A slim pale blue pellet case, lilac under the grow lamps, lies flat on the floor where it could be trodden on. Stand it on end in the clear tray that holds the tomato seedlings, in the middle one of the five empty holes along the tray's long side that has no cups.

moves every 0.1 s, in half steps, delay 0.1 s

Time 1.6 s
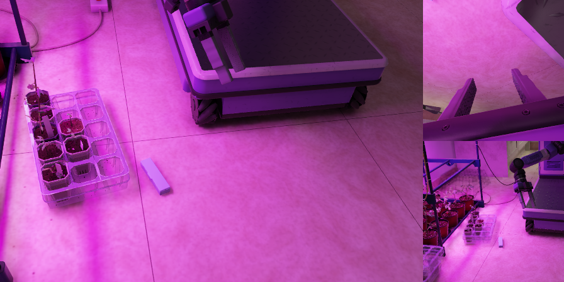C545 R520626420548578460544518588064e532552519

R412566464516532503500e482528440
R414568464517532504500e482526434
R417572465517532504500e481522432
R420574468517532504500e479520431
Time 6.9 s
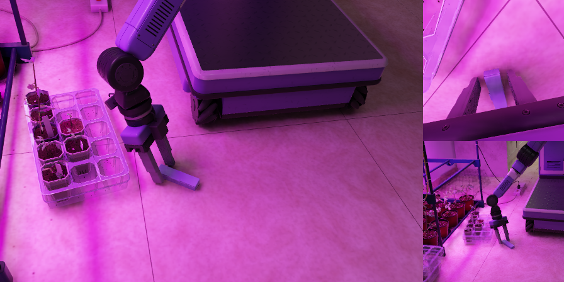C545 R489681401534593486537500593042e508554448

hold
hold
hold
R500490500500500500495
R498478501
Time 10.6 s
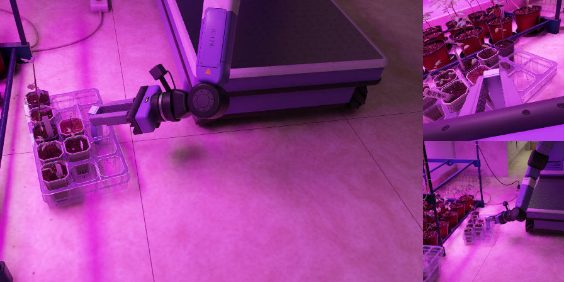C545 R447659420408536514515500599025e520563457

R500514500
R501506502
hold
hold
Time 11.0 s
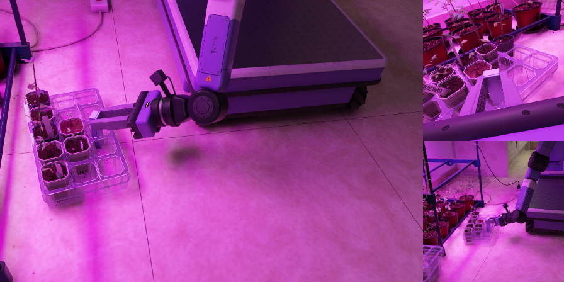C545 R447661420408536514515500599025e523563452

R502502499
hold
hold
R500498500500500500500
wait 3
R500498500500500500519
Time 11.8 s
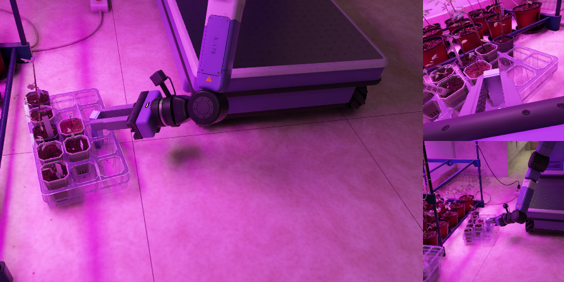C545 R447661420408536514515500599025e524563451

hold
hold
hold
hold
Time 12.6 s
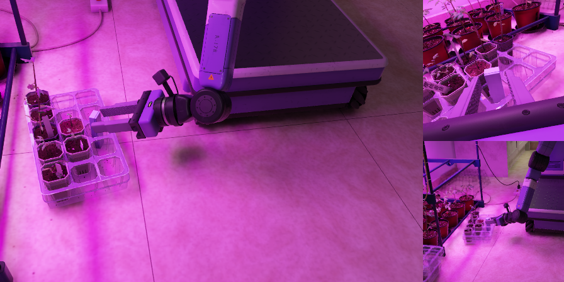C545 R449660419408537514515500599044e523563454

R539448490
R537436491
R531434493
R525438493
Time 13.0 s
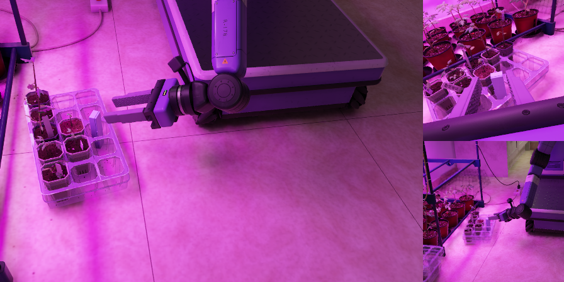C545 R458649417408538514515500599044e519563466

R515452494
R509470495
R503484497
hold
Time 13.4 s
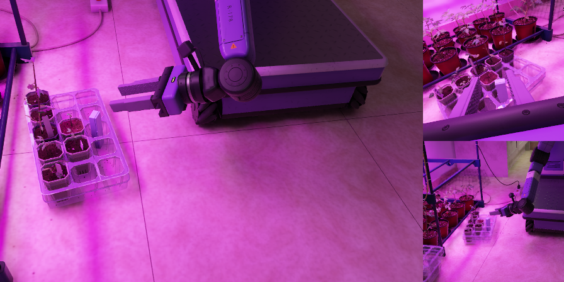C545 R461641416408537514515500599044e517561472

hold
hold
hold
hold
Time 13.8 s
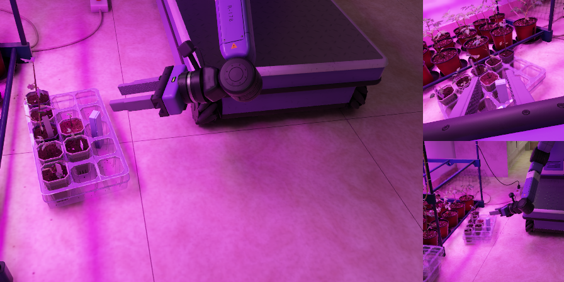C545 R461640416408537514515500599044e517561472

hold
hold
hold
hold
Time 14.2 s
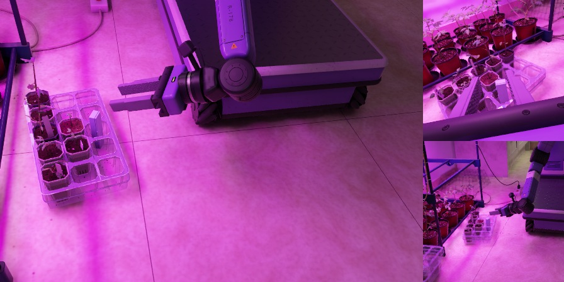C545 R461640416408537514515500599044e517561472

done
